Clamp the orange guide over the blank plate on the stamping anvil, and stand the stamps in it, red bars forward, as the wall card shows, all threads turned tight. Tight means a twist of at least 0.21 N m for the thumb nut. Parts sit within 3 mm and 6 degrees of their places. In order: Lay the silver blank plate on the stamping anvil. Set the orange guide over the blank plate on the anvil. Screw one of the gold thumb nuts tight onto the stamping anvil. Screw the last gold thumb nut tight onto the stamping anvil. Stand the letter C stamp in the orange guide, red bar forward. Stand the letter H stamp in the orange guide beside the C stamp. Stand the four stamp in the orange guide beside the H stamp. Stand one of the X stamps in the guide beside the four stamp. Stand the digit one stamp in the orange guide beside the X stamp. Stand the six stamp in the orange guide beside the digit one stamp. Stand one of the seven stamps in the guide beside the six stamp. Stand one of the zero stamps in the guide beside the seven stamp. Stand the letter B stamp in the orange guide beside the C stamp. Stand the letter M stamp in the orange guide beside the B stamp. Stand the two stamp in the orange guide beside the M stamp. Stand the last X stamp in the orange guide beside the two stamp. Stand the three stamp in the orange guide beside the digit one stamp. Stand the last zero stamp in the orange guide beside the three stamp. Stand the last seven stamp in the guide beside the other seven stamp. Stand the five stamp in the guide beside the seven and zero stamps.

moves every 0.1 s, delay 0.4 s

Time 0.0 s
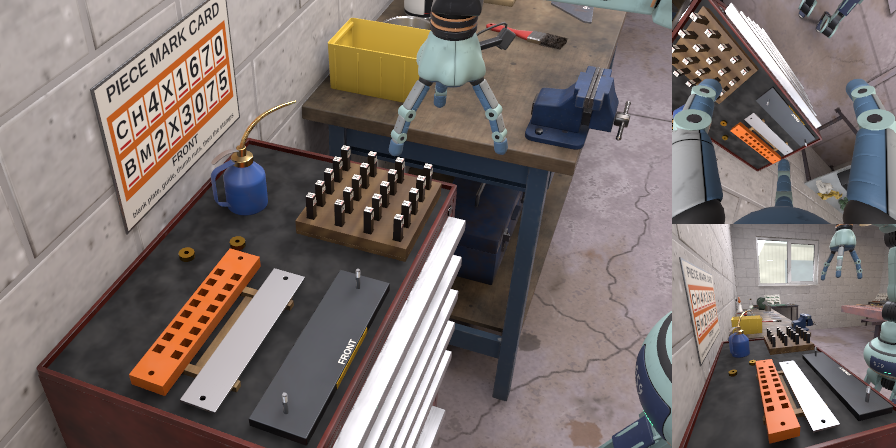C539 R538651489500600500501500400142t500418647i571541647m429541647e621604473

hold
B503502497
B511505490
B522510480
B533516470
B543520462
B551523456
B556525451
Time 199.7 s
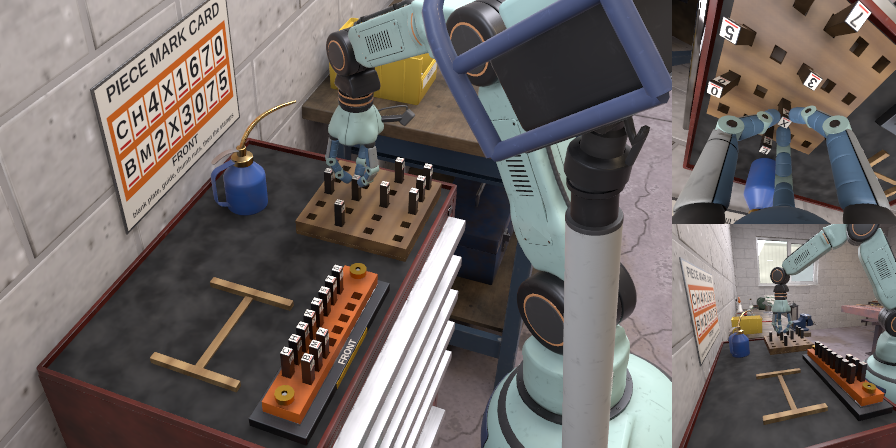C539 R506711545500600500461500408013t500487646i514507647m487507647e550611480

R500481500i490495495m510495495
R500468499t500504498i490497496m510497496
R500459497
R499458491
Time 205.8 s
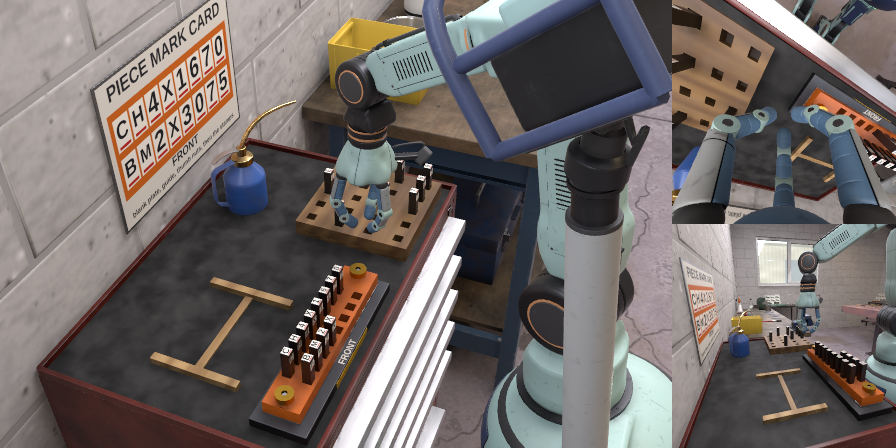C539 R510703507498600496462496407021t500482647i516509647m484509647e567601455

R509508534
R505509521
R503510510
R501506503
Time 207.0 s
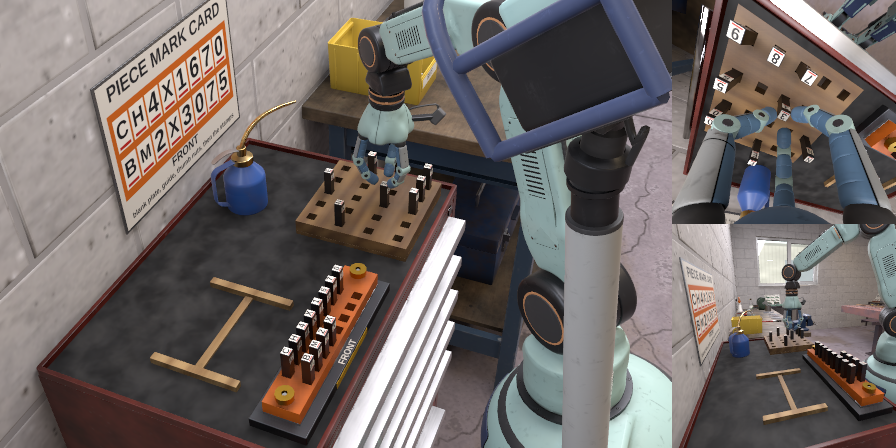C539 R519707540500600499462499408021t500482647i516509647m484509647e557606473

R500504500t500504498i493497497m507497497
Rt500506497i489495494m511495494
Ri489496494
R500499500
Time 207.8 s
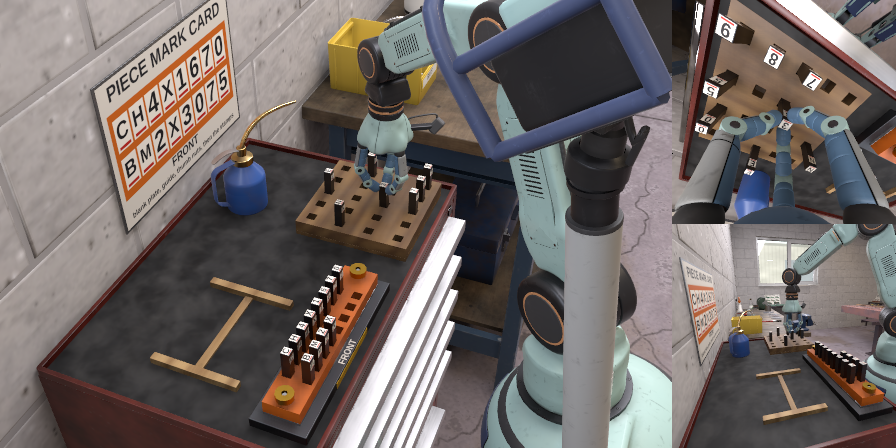C539 R518712539500600500462500408010t500489646i513506647m487506647e556607474

R498458491
R495464481
R491477467
R488490456t500504498i489498495
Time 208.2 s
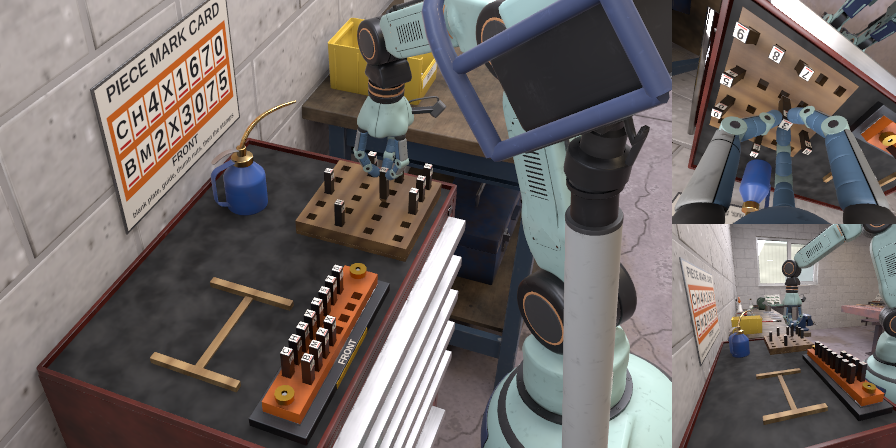C539 R518698539500600500462500408010t500489646i513506647m487507647e559605469

R487497450499500500500
R486499448498500500500
R486500448
R486500448
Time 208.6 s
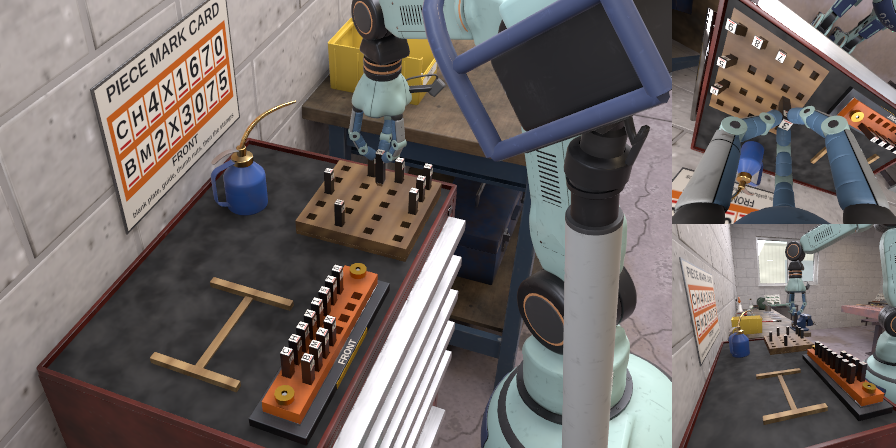C539 R516688529500600501462500408010t500489646i513506647m487507647e563602461

R486500447498499501500
R486500447
R486501448t500503498m511498495
R486501449498500500500
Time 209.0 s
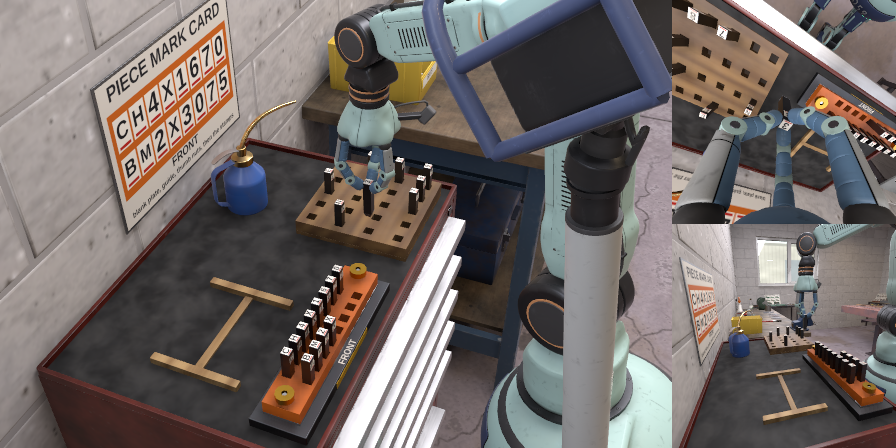C539 R510687506500600500462500408010t500489646i512507647m487507647e571600451

R485500449
R485501449498500501500
R488507456
R491515464t500502499
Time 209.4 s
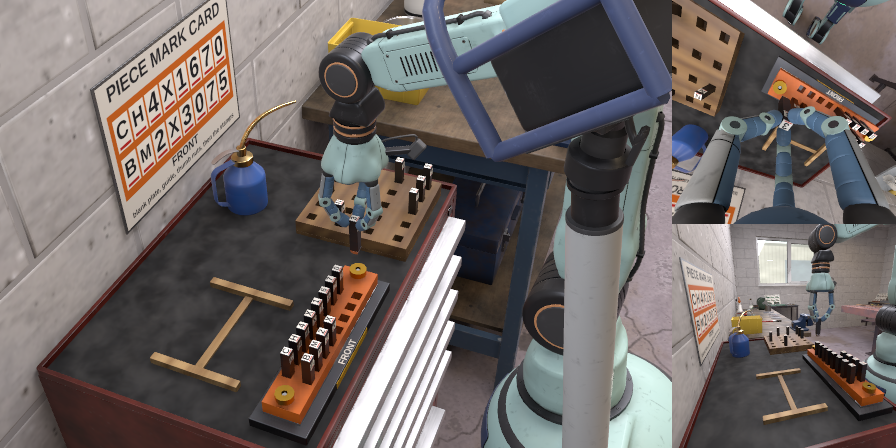C539 R504688481500600499462499407010t500489646i513507647m487507647e580600448

R494523478
R497527490
R499522497i489498495
R500514500
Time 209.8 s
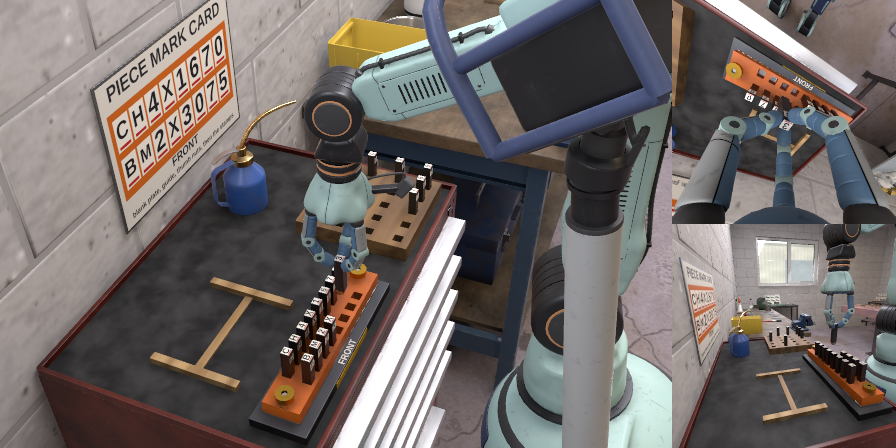C539 R500689463500600498462498407011t500489646i513507647m487507647e582600451

R500507500499499500500
hold
Rm511498495
hold
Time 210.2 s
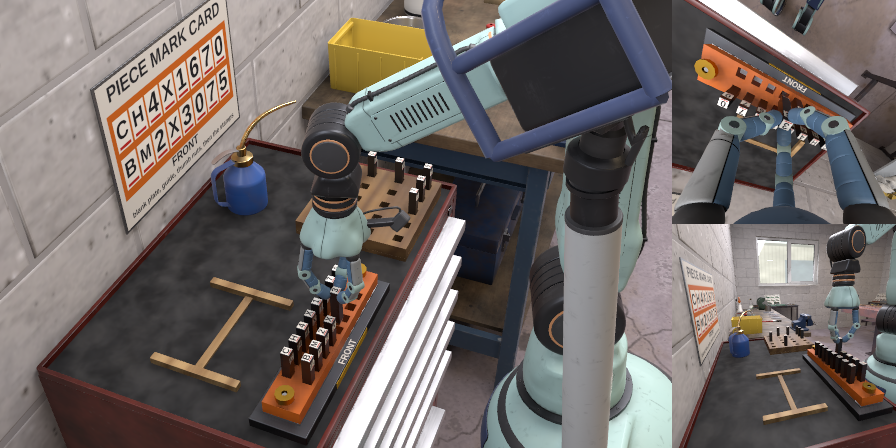C539 R499699459500600497462497407011t500489646i513507647m487507647e578600452

Rt500502500i488498495
hold
hold
hold
R501501501499500502500
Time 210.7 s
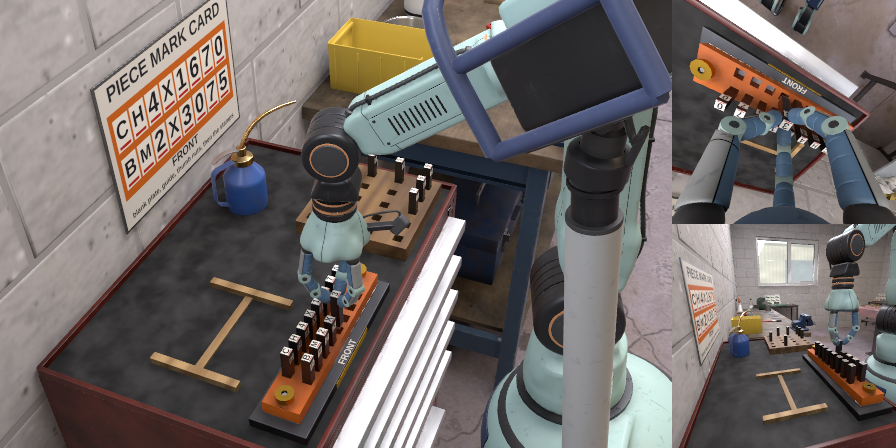C539 R499700459500600497463497407011t500489646i513507647m487507647e577600452

R501503502498500503500
R501507502498501502500
R501511501
R500512500
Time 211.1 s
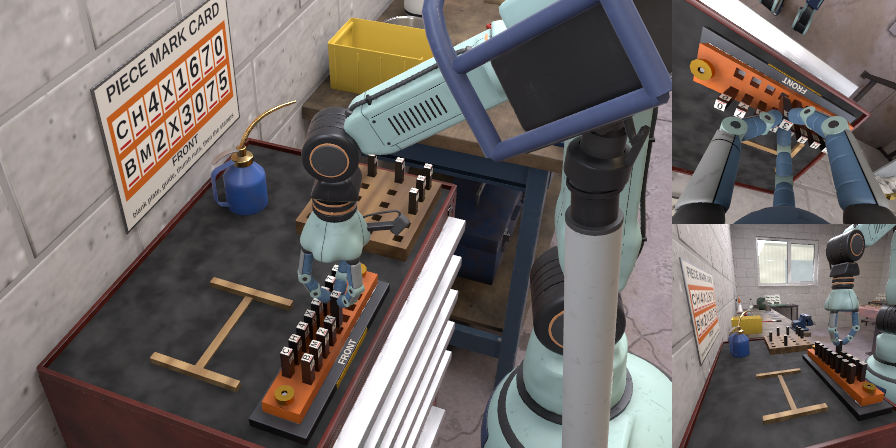C539 R499700459500600497463497407011t500489646i513507647m487507647e577600452

R500511500
R500509500
R500506500
hold
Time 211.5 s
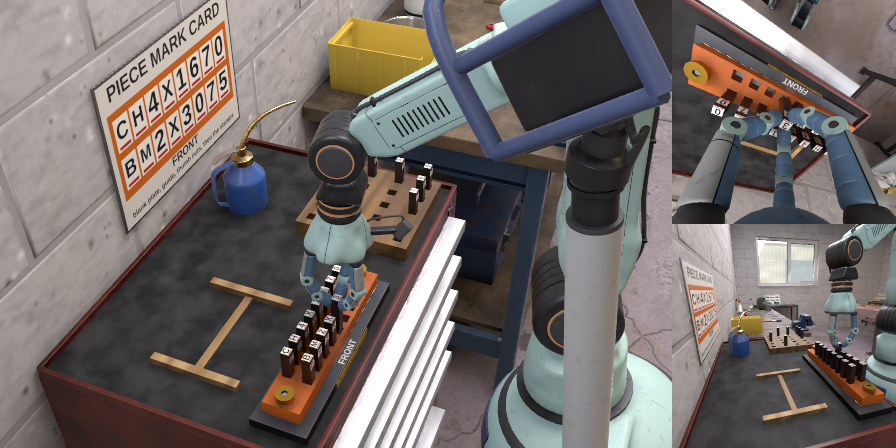C539 R499704459497600494463493408011t500489646i513507647m487507647e577600452

hold
R500501500500499500500t500501499i491498496m509498496
Ri497499499m503499499
R501500500t500499500i501501500m499501500
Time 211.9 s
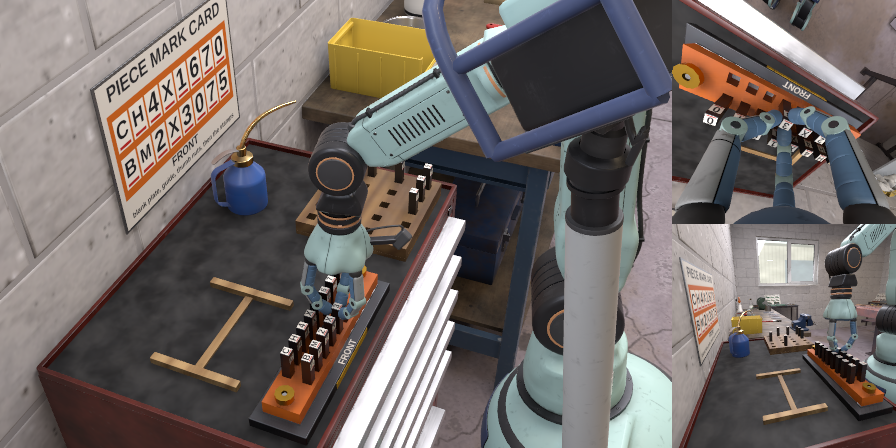C539 R499707459497600494462494408011t500489646i513507647m488507647e575600452

R501498500t500497500i503502500m497502500
R500492502t500495501i504503500m496503500
R500486506
R503488520t500496500i501501500m498501500
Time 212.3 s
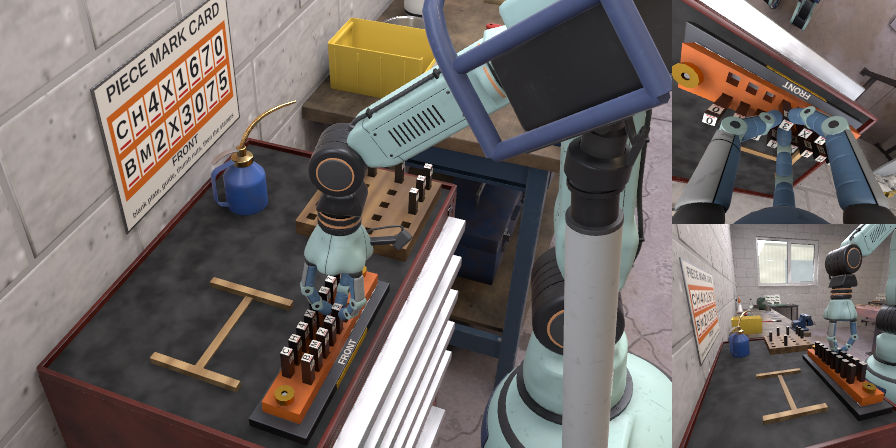C539 R499707459497600494463493407011t500489646i513507647m487508647e575600452

R505493534m500499500
R507497547
R508499554501501499500t500499500
R509500556
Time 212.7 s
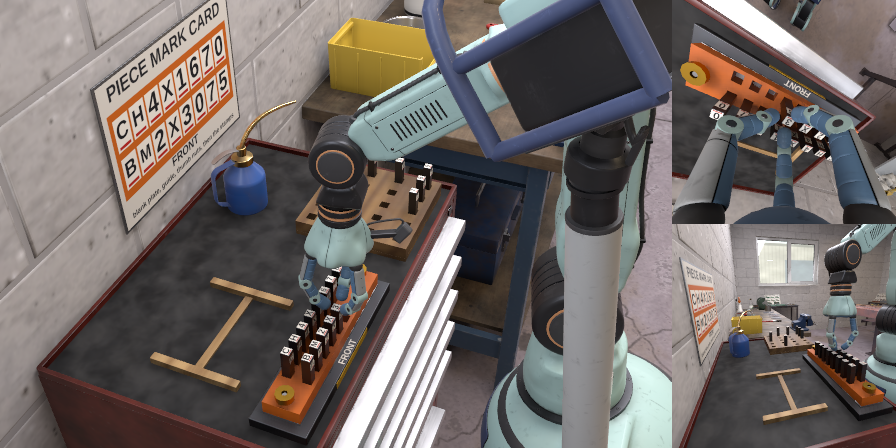C539 R499704461497600494463493407020t500485647i516509647m484510647e577600452

R509501557502500499500
R509501557503500499500
R509501556
R509501556502500498500
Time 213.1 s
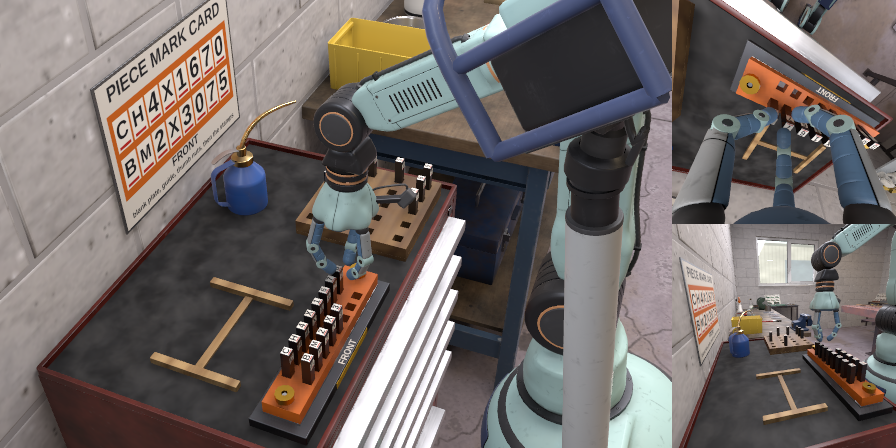C539 R502702479497600494463493407021t500482646i517510647m483509647e574600451

R509501557502500498500
R509501557
R509501556503500499500
R509501556
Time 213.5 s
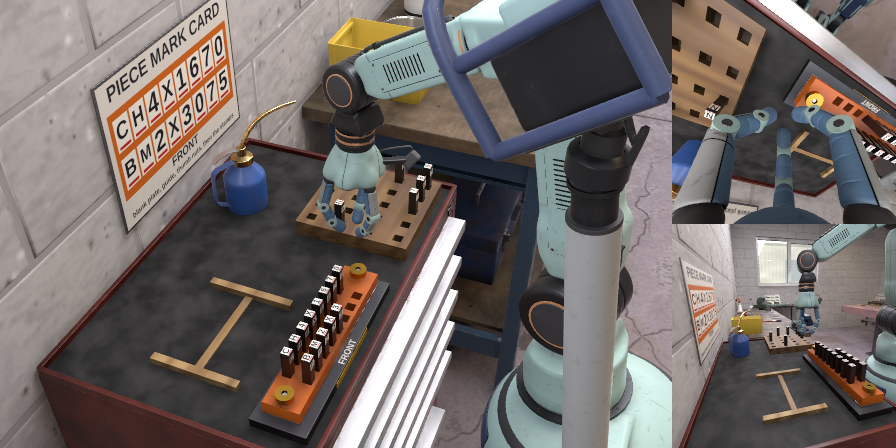C539 R505702503497600495463494407021t500482646i517510647m484509647e566601456

R509501555502500499500
R509501555502500499500
R508502553
R507505546
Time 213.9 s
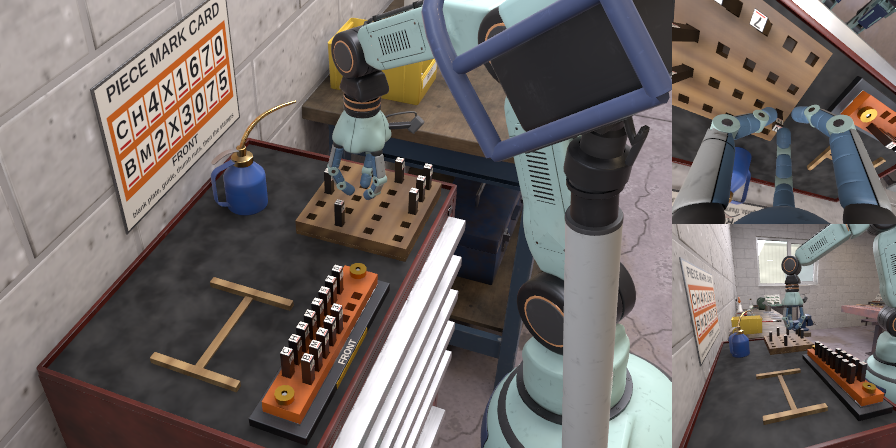C539 R508702528499600497462497407021t500482646i517510647m484509647e557605467

R506508536
R504510522
R501510510
R500506504
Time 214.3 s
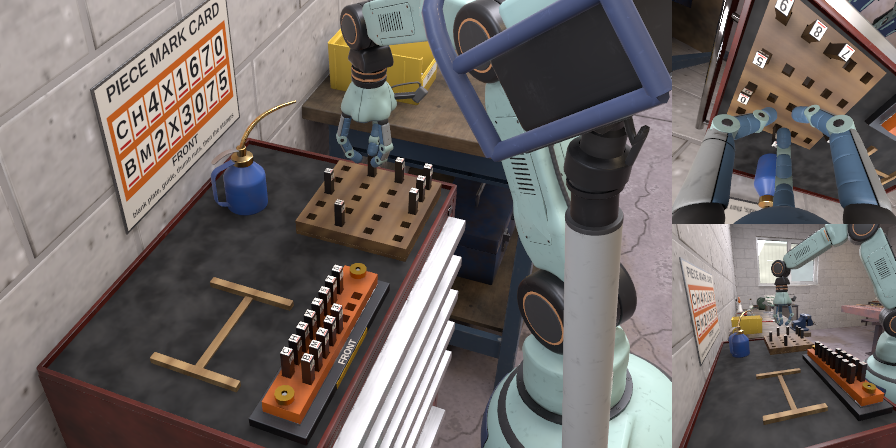C539 R512703555500600498462498407021t500482646i517510647m484509647e551613486

hold
hold
hold
hold
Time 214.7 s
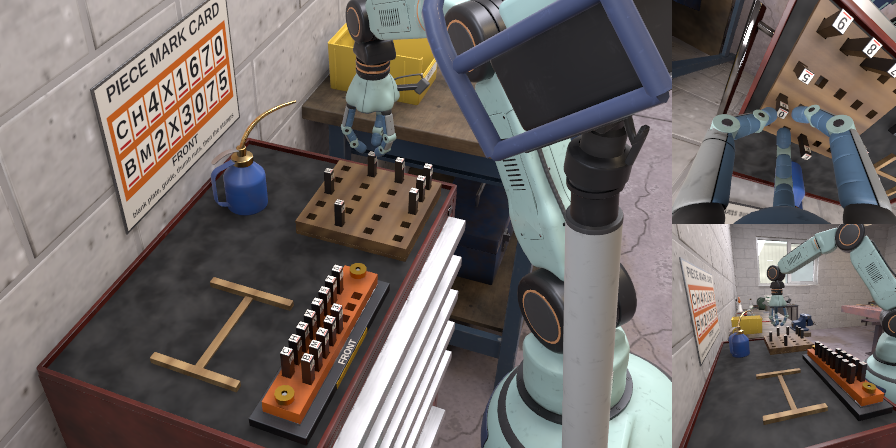C539 R513707563500600498462498407021t500482646i516510647m484509647e550616491

R500506499501501500500t500505500i495497500m505497500
R500511499
R500511500t500505500i495497499m505497499
R500509501t500505500i494497499m506497499
Rt500502498i494497497m506498497
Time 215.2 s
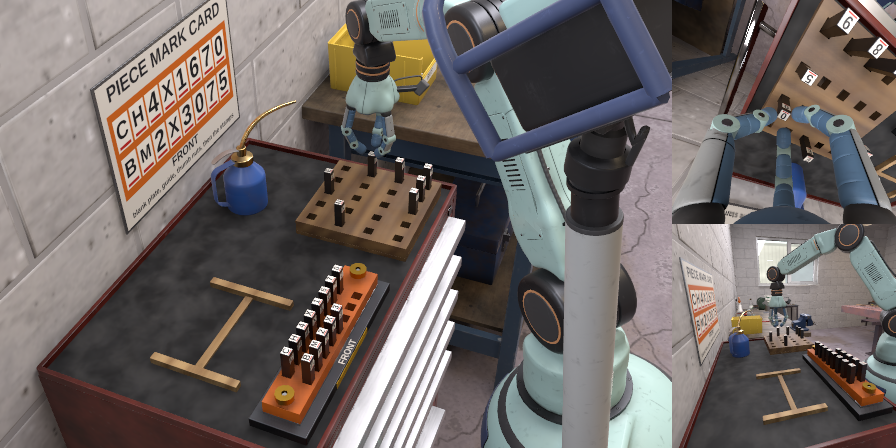C539 R513707563500600499462499407021t500482646i516510647m484509647e550616491

R500502500t500505497i490495495m510496495
Ri489495494m511496494
R500499500i490497495m510497495
R500491500
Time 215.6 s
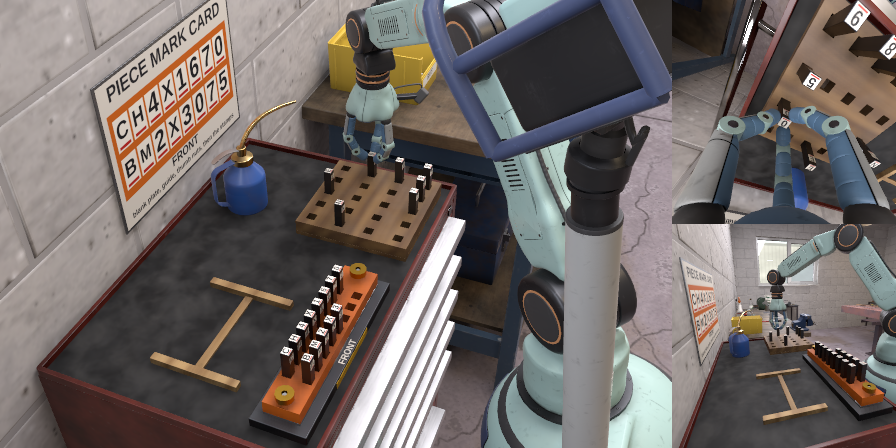C539 R513711563500600500462500408013t500487647i513507647m487507647e550616491

R500479500
R500465499
R500456497
R498457489
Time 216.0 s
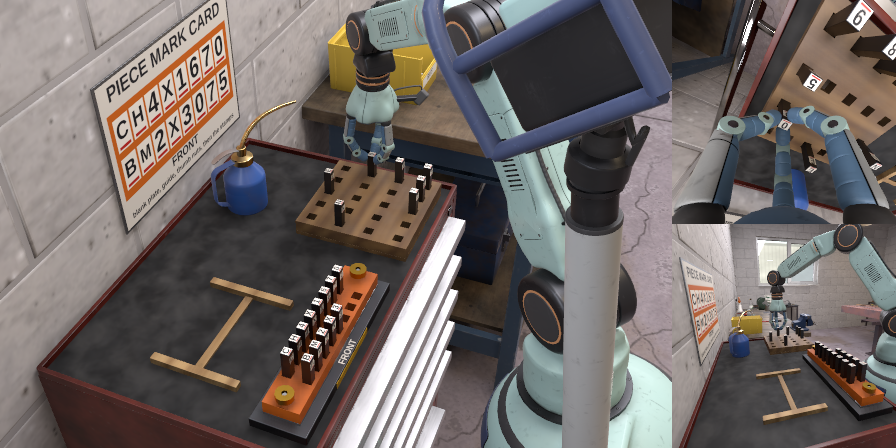C539 R513712563500600500462500408011t500488646i513506647m488506647e549616491

R496465478
R494478463
R493490452
R493497447i489498495m510498495
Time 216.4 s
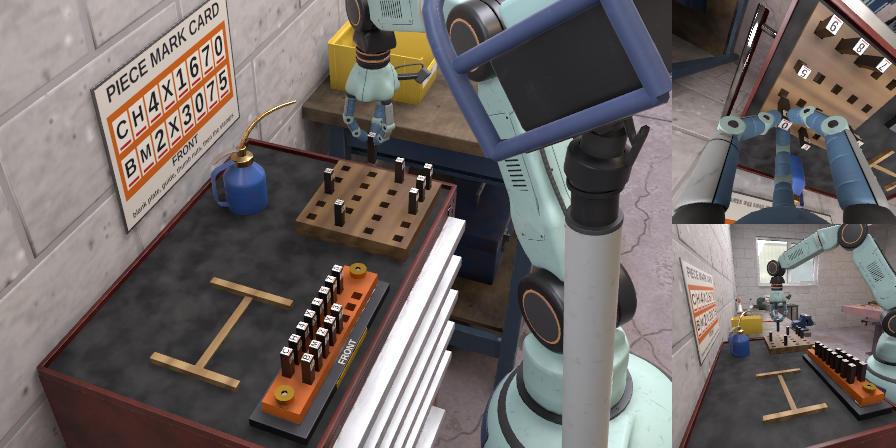C539 R513695562500600500462500408011t500488646i513506647m488506647e552612486

R493499446
R492500446
R492500445498500500500t500503498
R492500445t500503499
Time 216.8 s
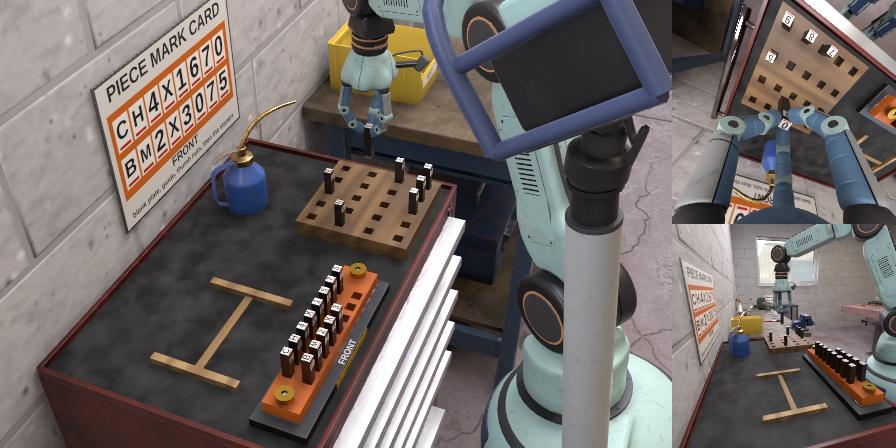C539 R511688548500600500462500408011t500488646i513506647m488506647e556607475

R492500444
R492500444498499501500
R492500445
R491500446
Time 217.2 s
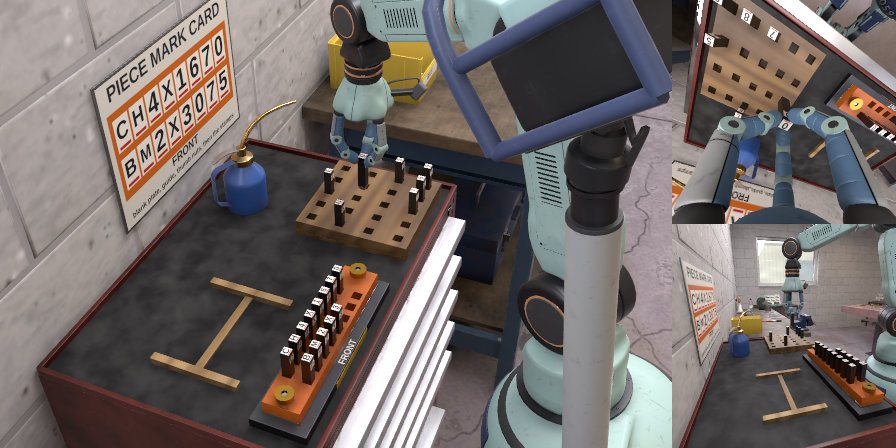C539 R509688524500600500462500408011t500489645i512507647m487506647e563602460

R491500446
R492500446498500500500t500502499m511498496
R492500447
R493505453
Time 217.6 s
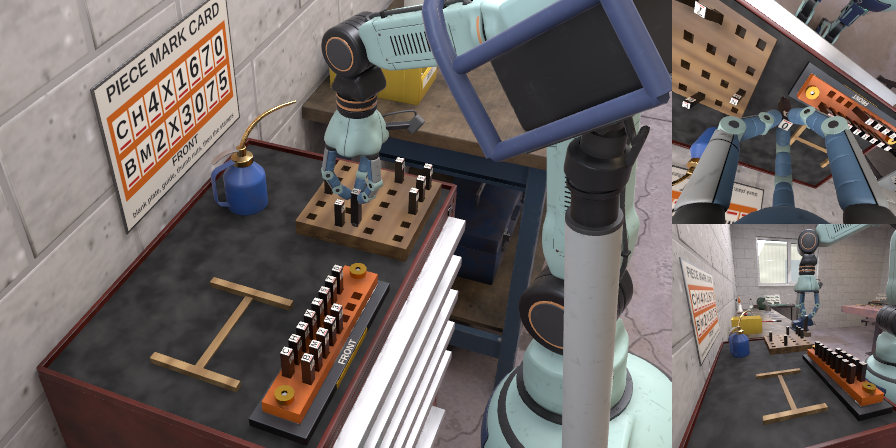C539 R506688500499600499462499407011t500488646i512507647m487506647e573600450

R494513461m511498495
R496522476
R497527489
R498523496i489498495
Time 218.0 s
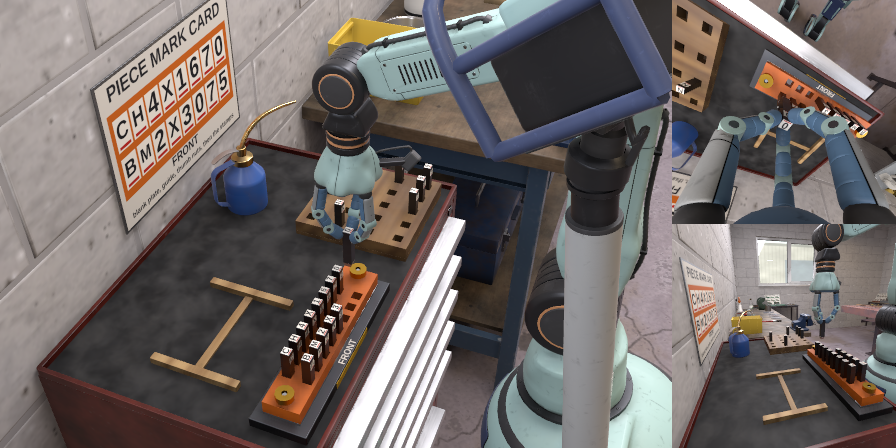C539 R503688476500600499462499407011t500488646i512507647m487506647e581600449

R500514499499499501500m511499495
R501506500
R500502500
hold
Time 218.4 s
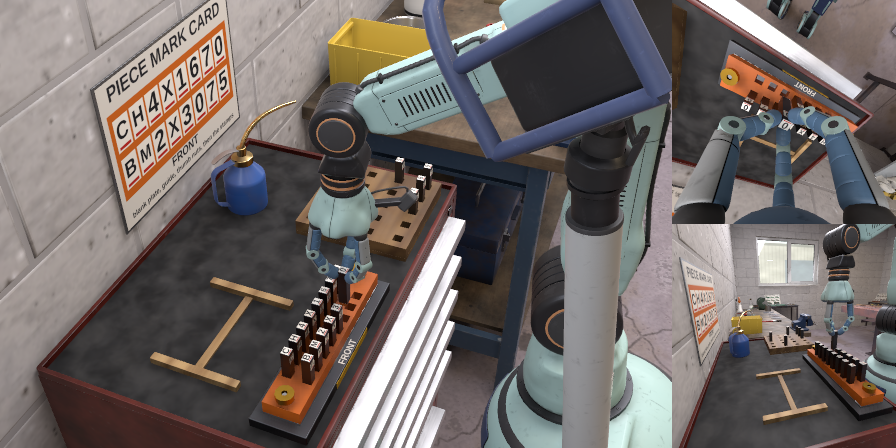C539 R501696465500600498462498407011t500488646i513507647m487506647e580600451

hold
hold
R500501501t500501499
R500504502499500500500
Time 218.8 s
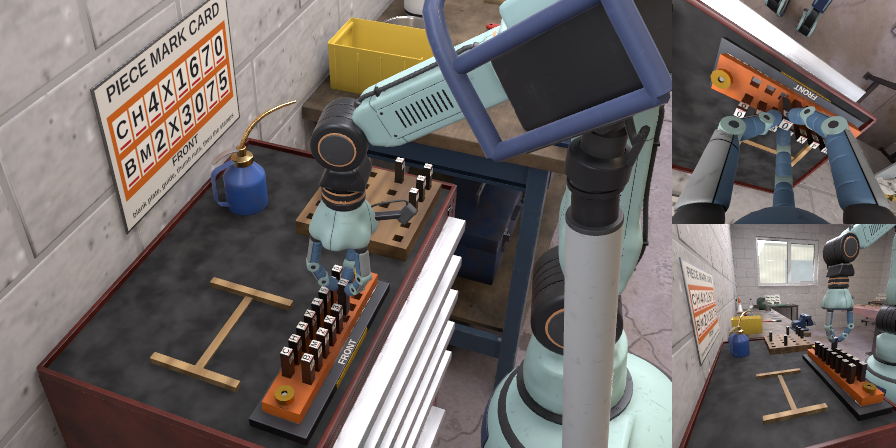C539 R501700465499600497463497407011t500488646i513507647m487507647e579600451

R500507502
R500510500
R500512500
R500511500
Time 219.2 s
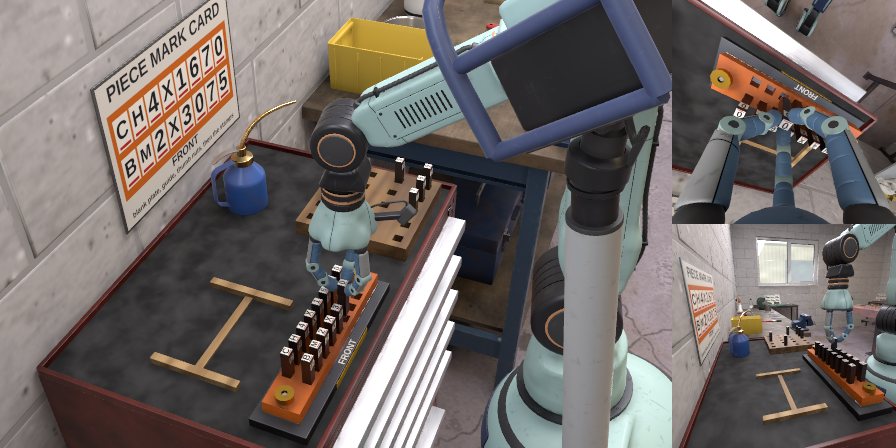C539 R501701465499600497463497407011t500488646i513507647m487507647e578600451

R500508500
R500505500
R500503500
hold
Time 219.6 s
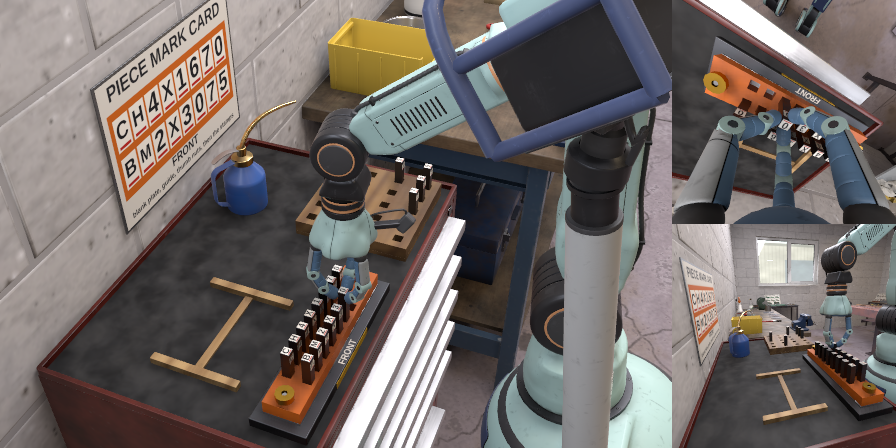C539 R501706465499600496463496407011t500488646i513507647m487507647e576600452

hold
Ri491498496m509499497
R501500500t500501500i497499499m503500499
Rt500499500i501501500m499501500
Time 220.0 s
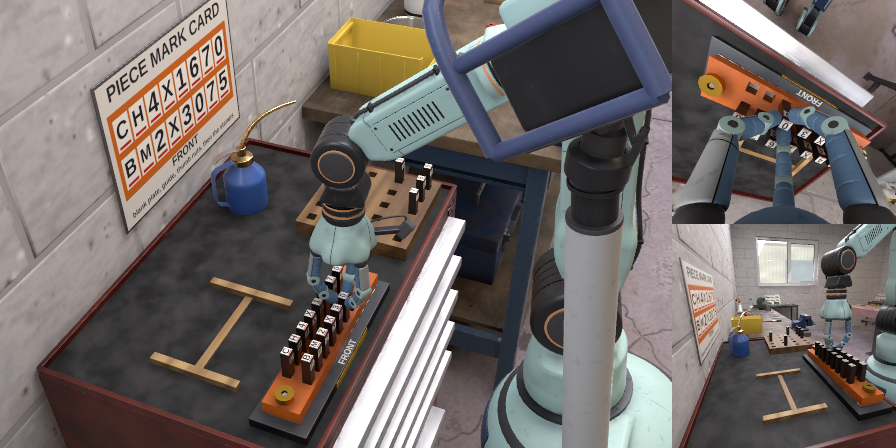C539 R501708465499600496463496407011t500488646i513507647m488507647e575600452

R501498500t500496500i503502500m497502500
R501492501
R501486505
R507488517i501501500
R513493530t500498501
R518497541500501499500
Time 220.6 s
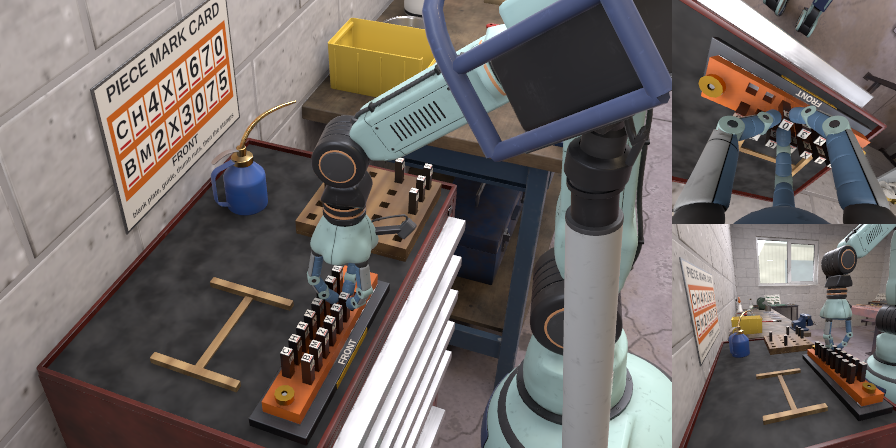C539 R502707465499600496463496407014t500487646i514508647m486507647e575600452

R521499547501501499500
R522500549
R523501550502500499500t500499500
R523501549
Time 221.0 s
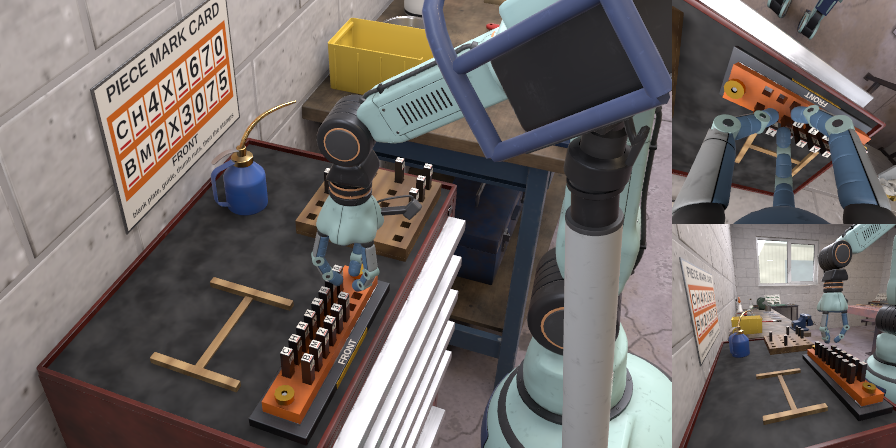C539 R504703472499600496463496407019t500484646i516509647m484509647e578600450

R523501549502500499500
R523501550
R522501549502501499500
R522501549
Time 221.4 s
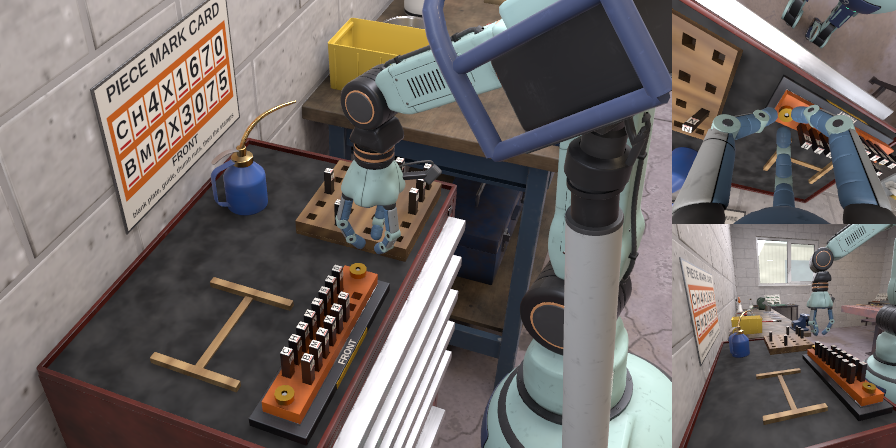C539 R513702493499600496462496407020t500482646i516509647m484509647e575600448

R521502547502500499500
R518505539
R515508531
R509509519
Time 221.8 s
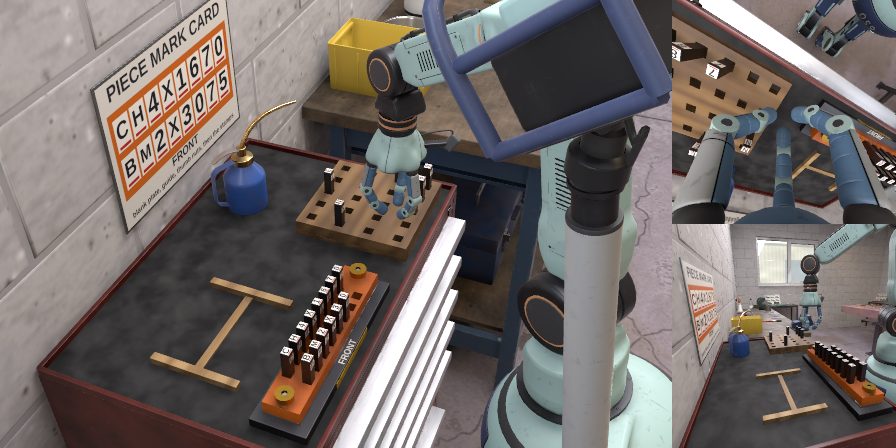C539 R523703515499600497462497408021t500482646i516509647m484509647e568601453

R504509509
R501506503
hold
hold
